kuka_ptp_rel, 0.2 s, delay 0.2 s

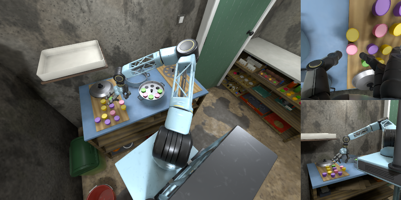R joints 57 73 72 116 -82 58 -21, 662 -34 103, 9 10 -99, 23 96 12, 52, tips 0 -39 176, 30 120 161, 0 37 178, -30 124 157. Torso joints 551. Camera 0 158 925, 48 -37 -80, -61 -79 0

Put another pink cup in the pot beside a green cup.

PTP_REL {A1 -0.29, A2 0.23, A3 -0.47, A4 -0.20, A5 -0.32, A6 -0.30, A7 0.12}
GRIP(52.6)
SET_index({index_x 0.0, index_y -0.9, index_z 0.8})
